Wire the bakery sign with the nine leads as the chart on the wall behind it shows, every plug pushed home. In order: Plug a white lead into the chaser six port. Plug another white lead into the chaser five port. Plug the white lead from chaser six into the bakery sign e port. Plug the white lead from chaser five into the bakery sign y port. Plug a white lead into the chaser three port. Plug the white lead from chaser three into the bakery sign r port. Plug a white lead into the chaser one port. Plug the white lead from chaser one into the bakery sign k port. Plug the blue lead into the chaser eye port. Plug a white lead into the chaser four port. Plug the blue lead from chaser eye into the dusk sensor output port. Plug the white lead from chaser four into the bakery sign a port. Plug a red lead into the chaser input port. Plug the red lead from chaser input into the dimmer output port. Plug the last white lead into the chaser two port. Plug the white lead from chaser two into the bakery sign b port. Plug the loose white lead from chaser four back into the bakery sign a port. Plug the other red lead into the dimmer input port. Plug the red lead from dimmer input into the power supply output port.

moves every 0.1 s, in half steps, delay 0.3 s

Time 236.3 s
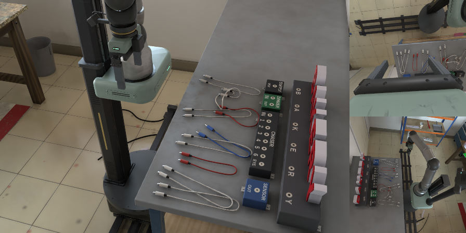C540 R465644467500600500528500596110e459575557

hold
B500496500
B500486500
B500473501
B500460501
B500449501
B500442501
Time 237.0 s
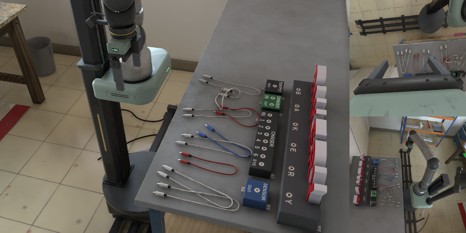C540 R464643464500600500528500596110e458575554

B500439502
B500440502
B500443501
B499449501
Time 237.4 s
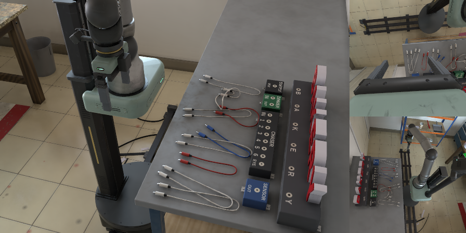C540 R458644441500600500528500596110e453575534

B499457501
B500469501
B500483500
hold
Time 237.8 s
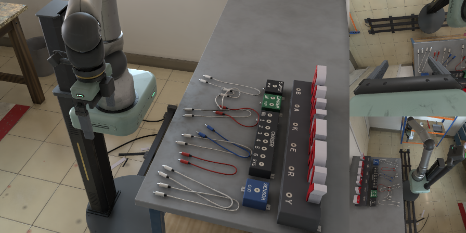C540 R451644418500600500528500596110e445575510

hold
hold
hold
hold
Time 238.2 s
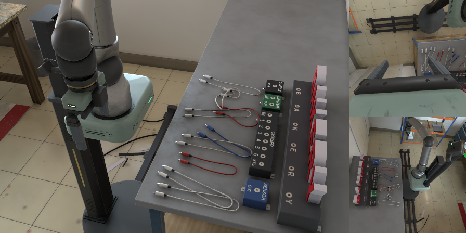C540 R450644412500600500528500596110e443575501

hold
E506502
E526510
E556522
E580532
E586535
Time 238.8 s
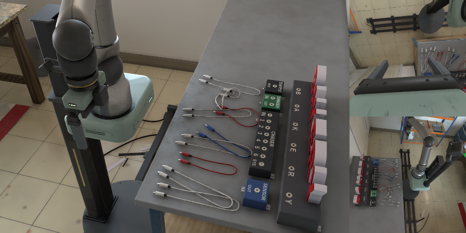C540 R450644412500600500528500596110e443575502

E570528
hold
hold
hold
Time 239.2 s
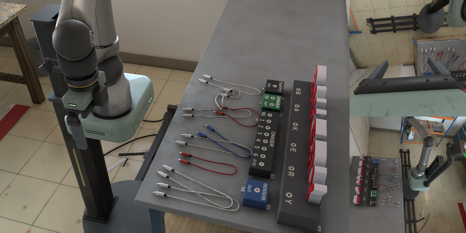C540 R450644412500600500528500596110e443575502

hold
hold
hold
hold
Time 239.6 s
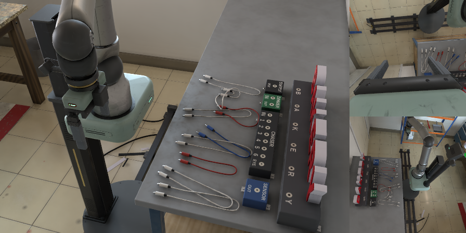C540 R450644412500600500528500596110e443575502

hold
R504506501502500501500
R513516502506502505500
R526530505507506510500
R533542507510506514500e522508475
R541554511513508517500e525510466
R544566514516510520500e532514458
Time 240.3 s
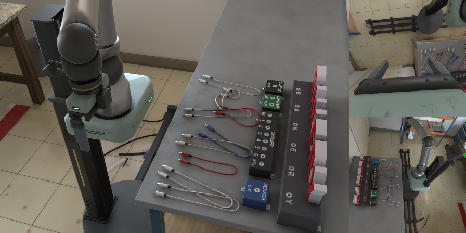C540 R452646412497600503529498596110e444575500

R550576521517510524500e536518452
R551586527518510528500e538524445
R551592533517510530500e539528441
R551594539517510530500e536532438
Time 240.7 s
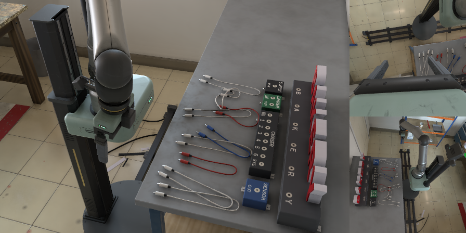C540 R461659415484598514536493593110e450577494

R549596546515508529500e533538434
R546596551513506530500e529542433
R543590556510506528500e522544433
R542584559507504525500e517546435
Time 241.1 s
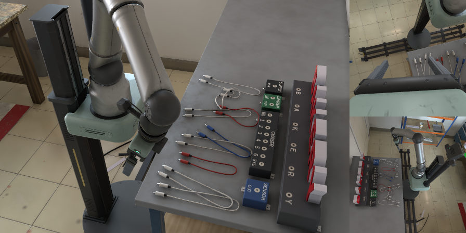C540 R472679423464589528545490589110e459584481

R540574561506502521500e511548438
R539564562505502517500e506548442
R536554558501502512500e501546446
R532544553500502508500e499542452
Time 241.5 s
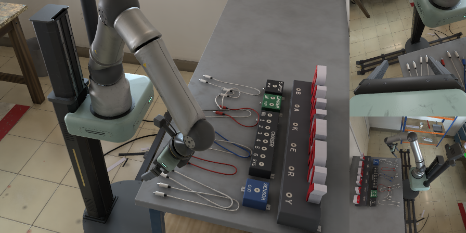C540 R482699436447577536549494587110e464594466

R528534548500502506500e496540457
R527526542499502504500e493536462
R523518535e493530469
R518514526498500501500e493524477
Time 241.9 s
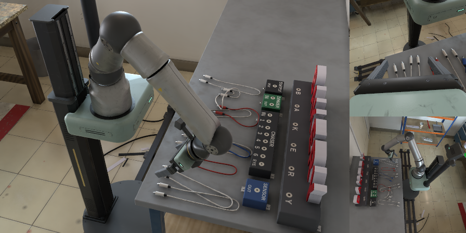C540 R489710448440571537551498586110e465604454

R514510519e496518485
R508504512500502500500e497510490
Re496504495
hold
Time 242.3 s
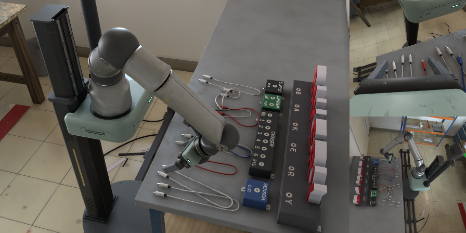C540 R494714455439571536551500586110e464611447

hold
R491516507500500500460
R482530511500500500460
R479538512500500500460
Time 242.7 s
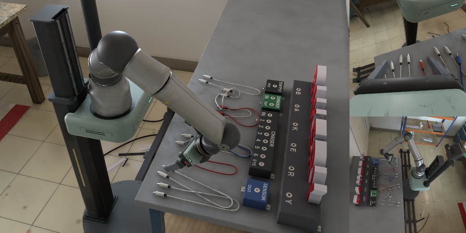C540 R494714456440571537552500585110e464612446

R479540512500500500460
R481542514500500500460
R484542511500500500482
R489538505e502522485
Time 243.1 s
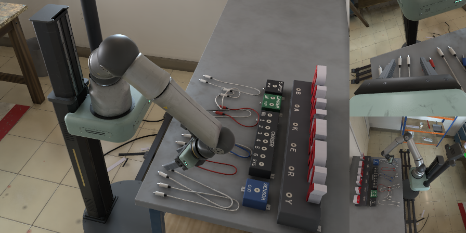C540 R491721458439570537552500585054e464614444

R495532504e502522485
R499522502
R500510500
hold
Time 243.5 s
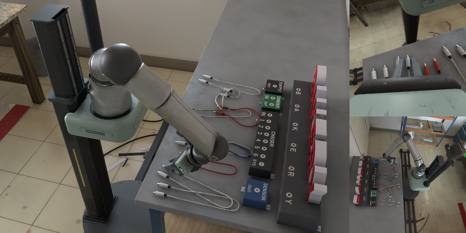C540 R488729460439570537552500585021e465618442

hold
R500502500500500500479
hold
R500500500
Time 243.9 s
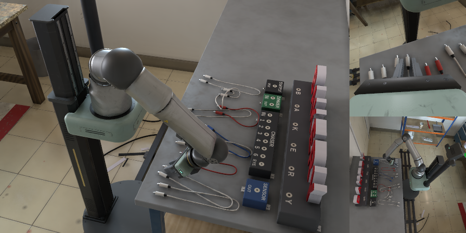C540 R488732461439570537552500585021e466620440

hold
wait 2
R505482496496498495500
R511462495492492488500
R521454494491486482500
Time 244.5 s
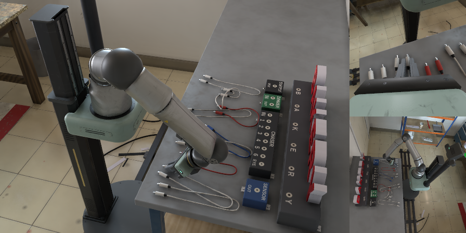C540 R488732461439570537552500585011e466621440

R532456495490482478500
R541468497488482474500
R544482502488482472500e487466527
R549490503490480472500e490474522
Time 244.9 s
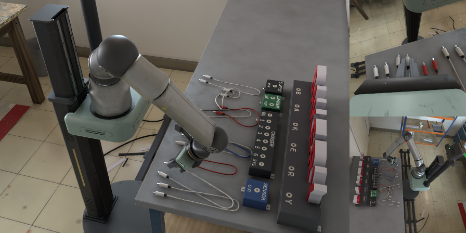C540 R490725460444577530547500588011e463612445

R549490503490480472500e490474524
R551490504491480469500e490474522
R551490504493480469500e487476518
R549490505494480471500e486480517
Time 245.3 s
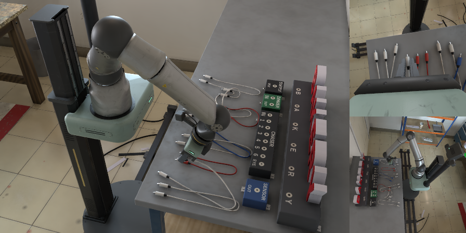C540 R500720460457589516533500594011e461604452

R550488507494480471500e484484515
R552488506495480468500
R550488507497480470500
R550488507499480469500
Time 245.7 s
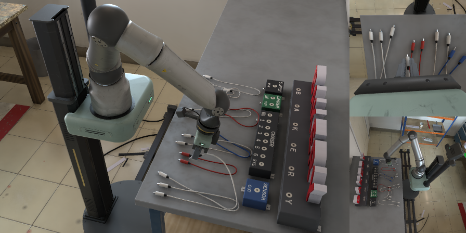C540 R511718461477597505518499598011e458599456

R552486508499480469500
R550486508501480468500
R550486508501480468500
R550484508504480470500
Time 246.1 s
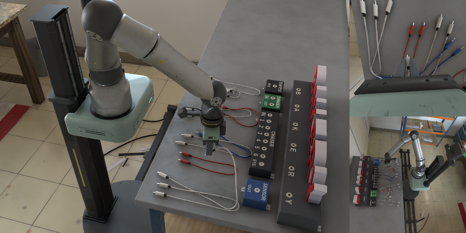C540 R522715462500600501502499600011e455597458

R551484510506480469500
R551484510506480469500e477526465
R551486510506480469500
R552488508508480471500
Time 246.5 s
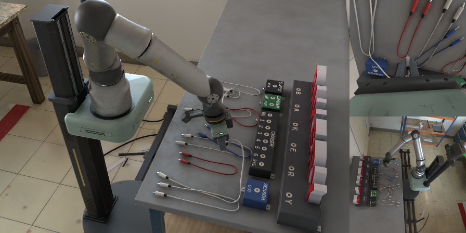C540 R533712464522597504487499599011e451597456

R555492503510480470500
R560496497510480470500
R563500494511480472500
R562508492511480474500
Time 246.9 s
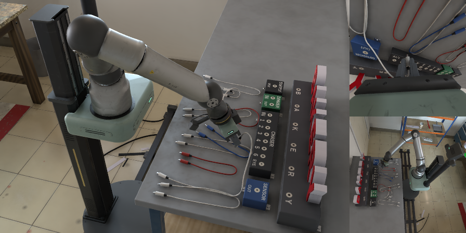C540 R545709466543589513471499596011e446604448

R557514490512484476500
R539524491508490483500
R522532496
R510524499
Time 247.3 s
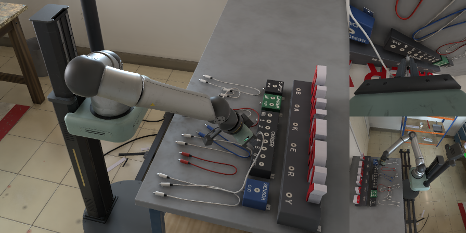C540 R557709466556579526458499591011e445625433

R504512501500500500500
R499506498
hold
hold
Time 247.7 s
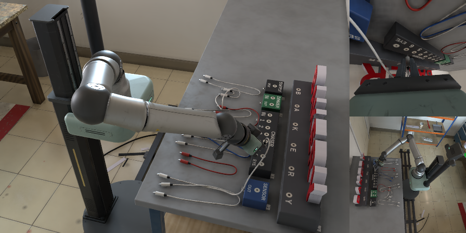C540 R565715464561572534452499588011e447637428

hold
R500508500499500498500
R500516500499500496500e498516494
R500516500e498518494
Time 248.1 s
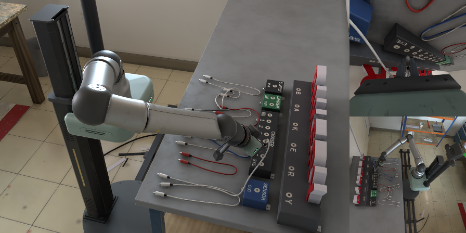C540 R565715464561572534452499588011e447638428

R500514500e501510498
R500516500e504506499
R500520500e506506498
R500520500e506506498
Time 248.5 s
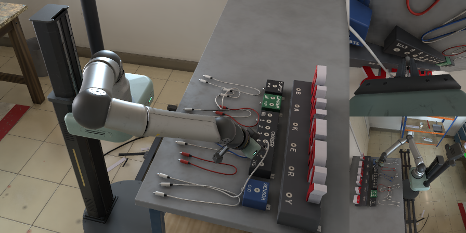C540 R565718464562571534452500588011e447640427

R500518500e508506500
Re506502500
hold
R500502500
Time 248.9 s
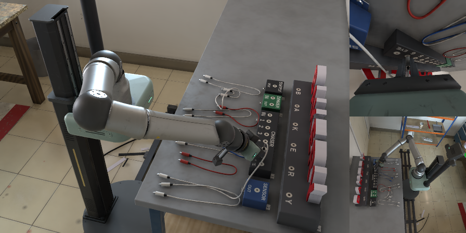C540 R565720464563570534452501588011e447642427

R500496500
R500494500
hold
hold
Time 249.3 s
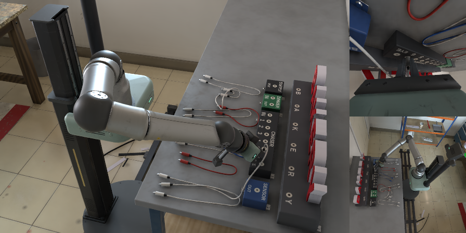C540 R565721464563570534452500588011e447642427

R500494500501500498515
R500494500501500498512
hold
hold
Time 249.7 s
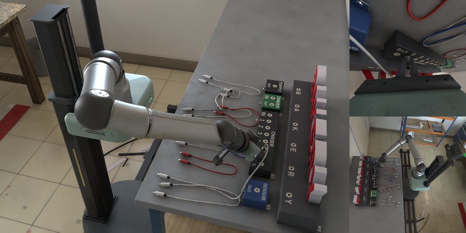C540 R565721464562571533452500588011e448641427

R493492498
R486474494
R470456484497502505500
R455444473494504514500
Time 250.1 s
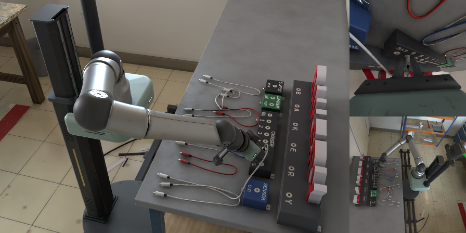C540 R565720464562570534452500588023e447641427

R444448470490508522507
R442466473487510527500
R448484479486510531500
R453500482486510531500
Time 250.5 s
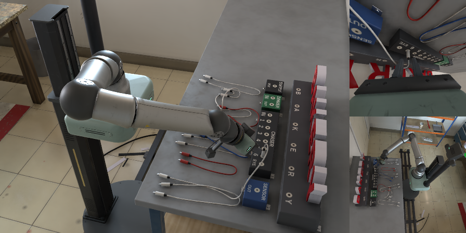C540 R557710459558576530455500589023e440634429

R456508486486510531500
R454508486487512533500
R457506487489512534500
R455508488489512534500
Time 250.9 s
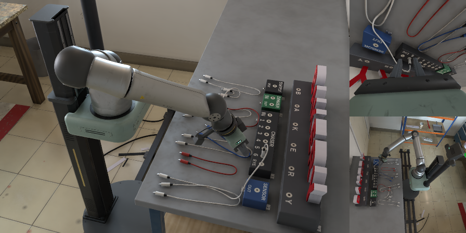C540 R545707455542589517462500592030e439617438

R455508488490512532500e528476525
R455504488490512532500e526484519
R454504486491512534500
R455504490491510534500
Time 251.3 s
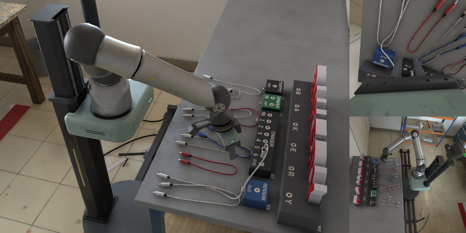C540 R535709452519598506471500596030e445606446

R455504490493510533500
R455504488493512535500
R455504488493512535500
R454504490495512535500
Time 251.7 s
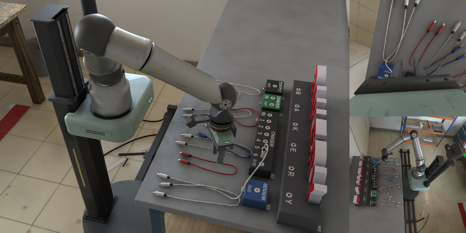C540 R525710450495600499479500598030e451603450

R452508491495512535500
R452514491497510534500e528520490
R449520490497512534500e527528484
R447528488497512534500e530532483
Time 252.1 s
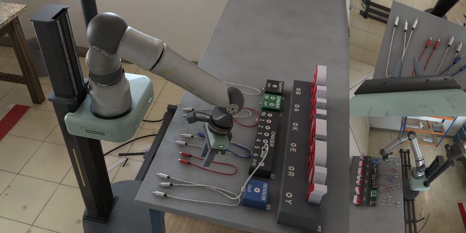C540 R515710447469595497488500599030e458603452

R447534490499510534500e530536481
R447536490499510534500e529542479
R452532491499510527500
R467524495500506521500
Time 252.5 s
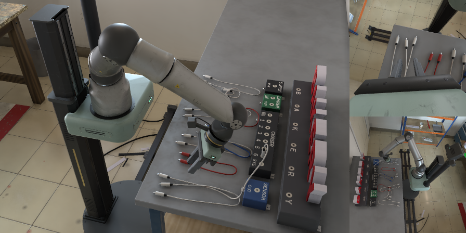C540 R504716445445584499497500600030e465609449

R479514498499504513500
R491508498500502506500
R493504498
hold
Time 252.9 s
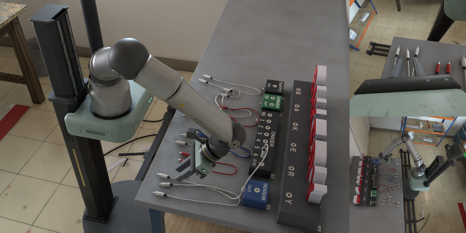C540 R495721443431573502503500600030e470617445

R500500500
hold
hold
hold
R488510501500500500491
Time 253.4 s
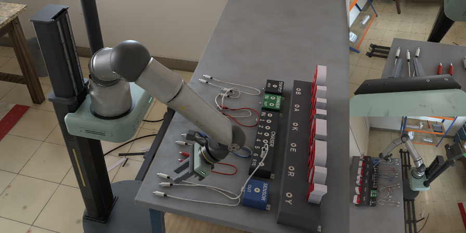C540 R494723443429571503504500600030e470618444

R473522501
R465530500
R465532502
R475530501e492514486
R488526501
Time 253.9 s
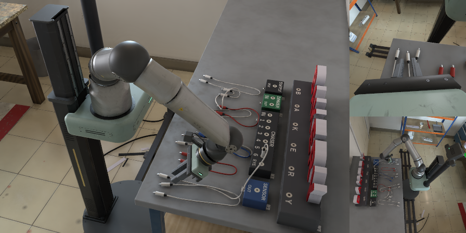C540 R491725443429571503504500600021e470618444

R496518501
R498508501
hold
hold
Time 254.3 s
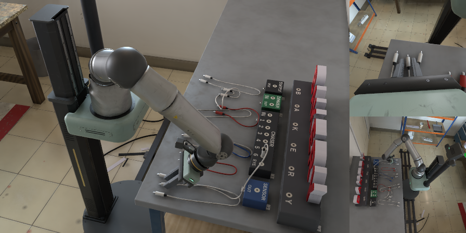C540 R485731443429571503504500600021e468621441

R500500500500500500479
hold
hold
hold
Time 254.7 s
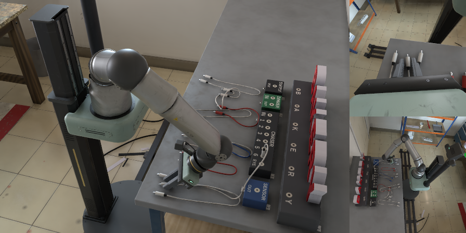C540 R485732443429571503504500600021e469622441

hold
hold
R506484500500504494500
R513466502499508488500
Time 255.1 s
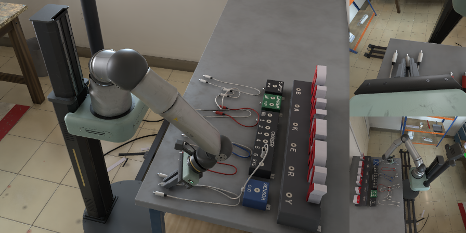C540 R485732443429571503504500600011e469622441

R521456508499512482500
R533456513499516475500
R543468519499520473500e465466514
R548482524496520472500e472476510
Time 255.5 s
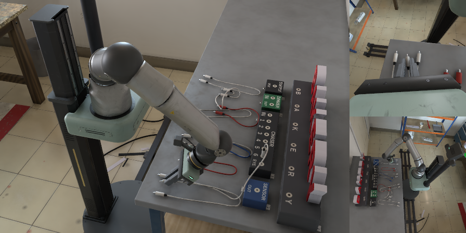C540 R487728444434575505508500600011e466618442

R551490525494520473500
R549492527494520471500
R551492527494520471500
R551490525492520471500
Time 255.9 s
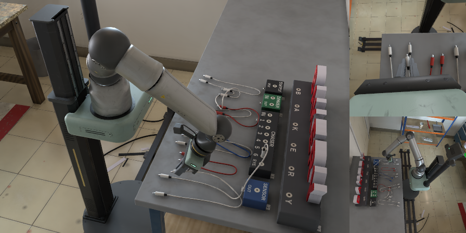C540 R497721448452587511522500598011e459610446

R552490522490518472500
R551490525490518472500
R551490525490520472500e495476524
R550490523488520472500e498476528
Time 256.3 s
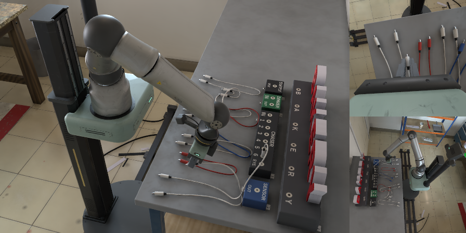C540 R508720454474596511536500593011e456604450

R552488521486520475500
R552488521485520475500
R550488521485518475500
R550486521485518475500
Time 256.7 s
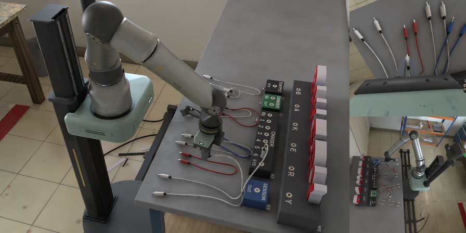C540 R519717459495600504550499587011e455598456

R550486521483520476500
R549488519481520476500
R549486519479518477500
R547484520479518479500
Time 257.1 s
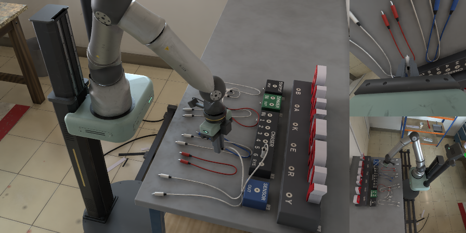C540 R531715464514599491562498579011e460591467

R549484519479520479500e541488569
R549486517479520479500e540498553
R553490516477520479500
R558492514476520480500
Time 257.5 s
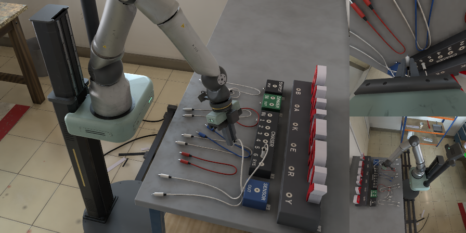C540 R541712468527593474572498570011e469586485

R564496513476520482500
R566502512476520482500
R563510509477518484500
R556518507480514487500
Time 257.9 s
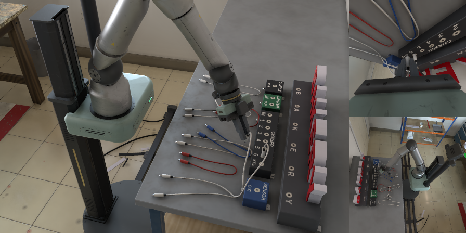C540 R554710471535582454581498558011e479587494

R538526502488508493500
R518530499495504497500
R506522498
R502512499
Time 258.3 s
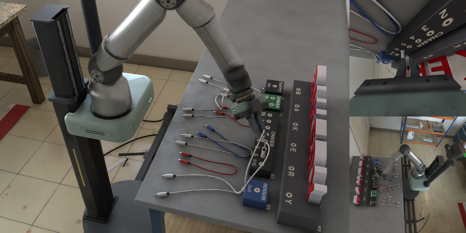C540 R566713473536570438587498549011e494596496

hold
R500502500
hold
hold
